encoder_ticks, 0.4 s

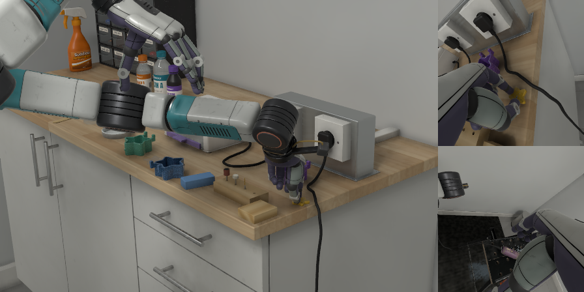R joints 116 24 -77 102 -101 99 -105, 498 -1 342, 0 0 -100, 100 0 0, 93, tips 15 -10 122, 21 103 119, 4 105 123, -13 105 119, -28 101 98. L joints 75 22 -65 49 30 -100 100, 686 306 13, 0 -2 -100, -14 -99 2, 0, tips 22 -53 115, 20 -84 123, 7 -36 87, -9 -32 81, -18 -32 72. Torso joints 403. Camera 720 -1047 627, -12 93 -34, 99 12 -3
3370,2326,1172,3211,896,3180,859,93,15,-10,122,21,103,119,4,105,123,-13,105,119,-28,101,98,2903,2302,1311,2600,2393,914,3190,0,22,-53,115,20,-84,123,7,-36,87,-9,-32,81,-18,-32,72,403

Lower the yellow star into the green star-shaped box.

3370,2323,1172,3209,896,3180,858,93,15,-10,122,21,103,119,4,105,123,-13,105,119,-28,101,98,2904,2305,1314,2601,2396,913,3188,0,22,-56,114,21,-83,123,6,-36,88,-9,-32,81,-18,-32,72,403
